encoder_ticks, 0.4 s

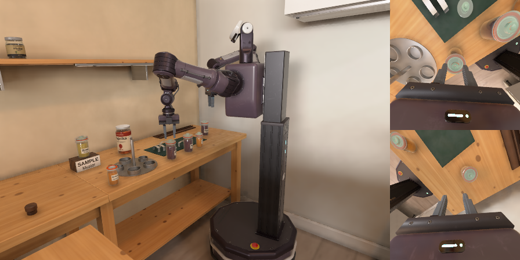R joints -27 131 35 127 -68 29 105, 391 -253 235, 0 -1 -100, 76 -65 0, 38. L joints 122 54 -129 122 -70 9 102, 403 240 133, 0 0 -100, -79 -62 0, 37. Torso joints 619. Base. Camera -374 1272 494, 50 -83 -25, -86 -50 -3
1743,3541,2451,3488,1274,2374,3245,38,3439,2659,579,3436,1250,2153,3203,37,619,0,0,2048

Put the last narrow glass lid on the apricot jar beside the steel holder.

1743,3541,2452,3488,1274,2374,3246,38,3349,2509,630,3334,1293,2161,3265,42,619,0,0,2048
